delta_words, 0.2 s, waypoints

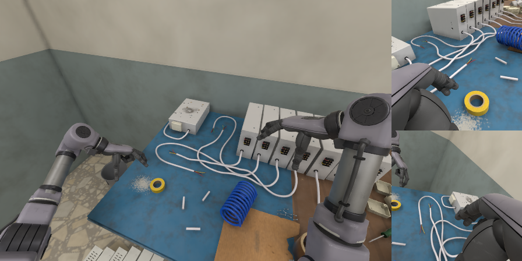R 229 348 333, -22 97 3, -53 -15 84, 96, tips 15 -12 123, 26 105 124, 5 106 125, -16 106 122, -40 102 103. L -255 559 422, 25 90 -35, -78 -3 -63, 96, tips 15 12 123, 26 -105 124, 5 -106 125, -11 -40 66, -27 -38 60. Base. Head 21 40. Camera 667, 0 64 77, 100 0 0

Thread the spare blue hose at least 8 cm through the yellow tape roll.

R left 16 down 52 near 12 tipaway 2 ccw 8 tipleft 3 L right 29 down 9 away 2 tipaway 1 cw 3t500500500r500500500l500501500
